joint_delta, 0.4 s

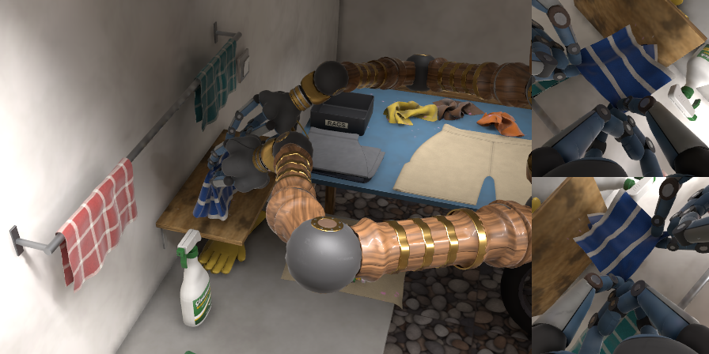R joints 46 71 -78 119 39 -69 60, 800 -72 1312, 75 34 -57, 60 0 80, 0, tips 0 -3 174, -25 0 111, 8 12 180, 18 0 144. L joints 44 100 -99 119 39 -49 91, 800 50 1304, 75 -34 -56, -60 0 -80, 0, tips 0 5 175, -27 0 110, 5 -14 183, 12 0 139. Torso joints 506. Base. Camera 279 1205 2206, 26 -76 -59, -95 -32 -1

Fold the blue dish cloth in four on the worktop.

R485497500446477549474500t500502499i499500503m499496498r508500490 L481482493444466525484501t500497497i501500504m500505497r505500489 B500500500
